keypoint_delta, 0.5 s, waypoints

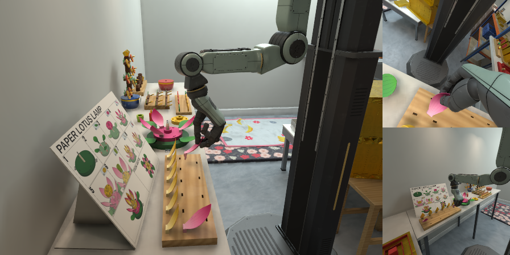R 32 408 862, -33 94 3, 94 33 -7, 0, tips 20 47 148, 31 64 149, 8 62 150, -14 49 71. Base. Camera 517, 0 38 92, 100 0 0

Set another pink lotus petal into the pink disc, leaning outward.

R477485583522500548514500528t500506498i500498499m499496498r500501498 B500500500
